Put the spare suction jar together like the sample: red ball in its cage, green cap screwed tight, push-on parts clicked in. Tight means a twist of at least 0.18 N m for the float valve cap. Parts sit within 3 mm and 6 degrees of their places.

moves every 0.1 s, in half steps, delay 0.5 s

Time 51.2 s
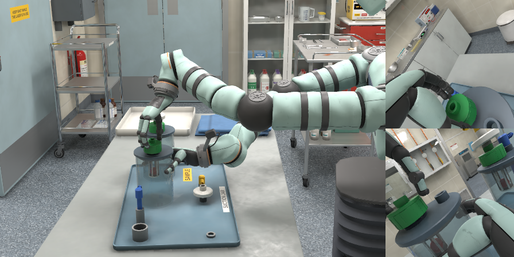C518 R474629571425521437436500577081t512491604i518596600m504595602e570598631 L473609566499600500551501586052t513494605i518429605m503428605e537582535

L503496502500534500500t500501500i500499500m500502500e499498465
L505498503500566500500t500494499i499506499m501502499
L506498501501592498500t501486497i499512498m501505498
L504498500503606499500t501479496i499516497m501507498
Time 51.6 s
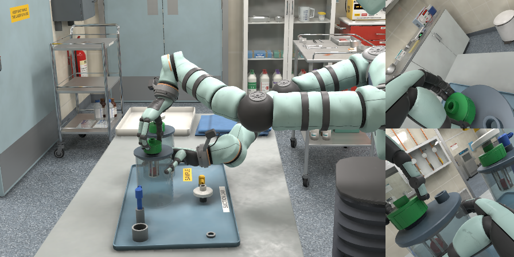C518 R474629571425521437436500577081t512491604i518596600m504595602e570598630 L473611566500600500553500585044t513490605i518434605m503433605e537582533

L503496502502612501500m500507498
Rt500518503i500493502m500490502 L505496503500614500500t501480496i500516497m500508498
L505496503500614500500
L505496503503614499500
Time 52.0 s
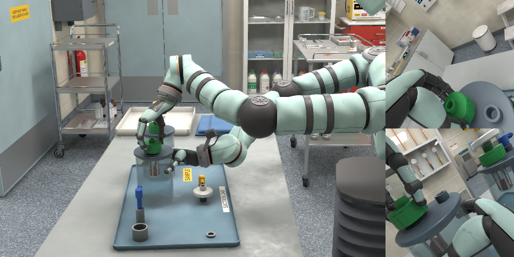C518 R475629572425521438436500577081t512491604i518596600m504595602e570598630 L473611566500600500579500561041t513488605i518434605m503435605e537583525

L503496502503612499500
L504496500501612498500
L506496501500614500500
L505496503500612500500
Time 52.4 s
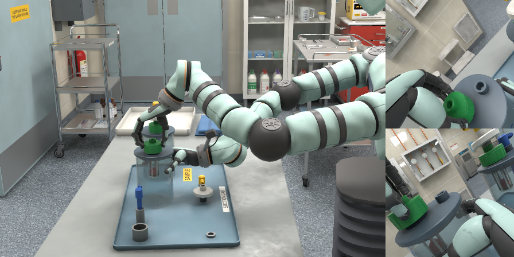C518 R475629571425521437436500577081t512491604i518595600m504595602e570598631 L473611566500600499595499470039t513487604i518435605m503436605e541591506

L505496503500592500500
L505496503500568500500
L509496501499538502500
hold
